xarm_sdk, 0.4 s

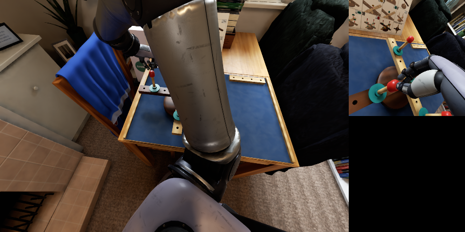R 444 -337 248, 9 -5 -99, -45 -89 0, 3, tips 13 32 104, 20 47 105, 5 48 105, -8 34 54. Base. Head -52 59. Camera 92 -54 593, 32 -40 -86, -78 -62 0
arm.set_servo_cartesian([444.2, -337.3, 248.2, 179.8, -5.8, -26.7])
arm.set_gripper_position(29)
arm.move_thumb(12.8, 32.3, 103.8)
arm.move_index(19.7, 46.9, 104.9)
arm.move_middle(4.8, 48.5, 104.8)
arm.move_ring(-8.1, 33.6, 53.6)
base.move(0.0, 0.0, 0.0)
head.move(-51.7, 59.2)

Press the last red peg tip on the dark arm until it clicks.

arm.set_servo_cartesian([439.9, -345.1, 251.3, 179.8, -5.5, -26.7])
arm.set_gripper_position(191)
arm.move_thumb(12.7, 20.7, 104.4)
arm.move_index(20.1, 58.4, 105.6)
arm.move_middle(4.8, 58.2, 105.5)
arm.move_ring(-8.2, 33.7, 55.7)
head.move(-51.7, 59.1)
